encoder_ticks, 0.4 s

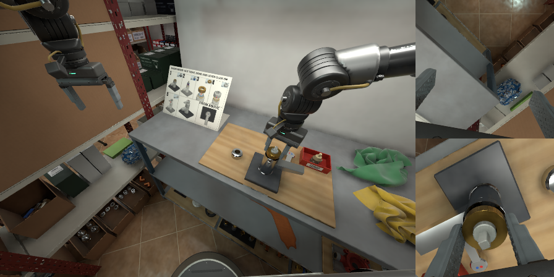R joints 127 35 -124 121 -66 20 -145, 459 -263 152, 0 0 -100, 70 72 0, 47. L joints 139 29 -129 85 -83 42 134, 542 327 309, 0 0 -100, 0 100 0, 110. Torso joints 724. Base. Camera 132 -3 544, 72 -3 -70, -4 -100 0
3498,2446,635,3422,1301,2280,400,47,3625,2375,576,3018,1099,2525,3573,110,724,0,0,2048

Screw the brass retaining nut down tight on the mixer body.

3496,2449,638,3420,1298,2282,673,37,3626,2374,576,3017,1098,2526,3572,110,723,0,0,2048
